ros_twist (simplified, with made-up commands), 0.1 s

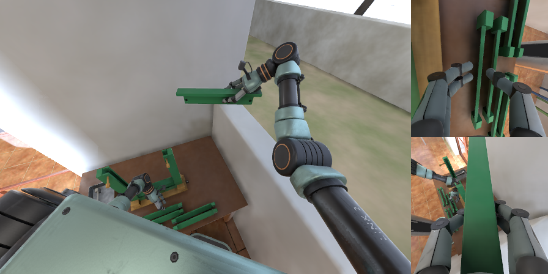R 619 88 649, -15 73 -66, 98 21 1, 14, tips 0 -15 145, 12 16 146, -12 16 146. L 261 345 49, -20 -42 -88, -70 -57 43, 23, tips 0 21 145, 12 -20 147, -12 -20 147. Base. Head 17 50. Camera 128 25 980, 61 19 -77, 29 -96 0

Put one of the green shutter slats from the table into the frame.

right_twist: {linear: {x: 0.000, y: 0.000, z: 0.000}, angular: {x: 0.00, y: 0.00, z: 0.00}}
right_gripper: {position: 0.000}
right_thumb: {thumb_x: 0.000, thumb_y: 0.000, thumb_z: 0.000}
right_index: {index_x: 0.000, index_y: 0.000, index_z: 0.000}
right_middle: {middle_x: 0.000, middle_y: 0.000, middle_z: 0.000}
left_twist: {linear: {x: 0.005, y: 0.002, z: -0.005}, angular: {x: 0.00, y: 0.00, z: 0.00}}
left_gripper: {position: 0.023}
left_thumb: {thumb_x: 0.000, thumb_y: 0.000, thumb_z: 0.000}
left_index: {index_x: 0.000, index_y: 0.000, index_z: 0.000}
left_middle: {middle_x: 0.000, middle_y: 0.000, middle_z: 0.000}
cmd_vel: {linear: {x: 0.000, y: 0.000}, angular: {z: 0.00}}
head: {pan: 0.00, tilt: 0.00}
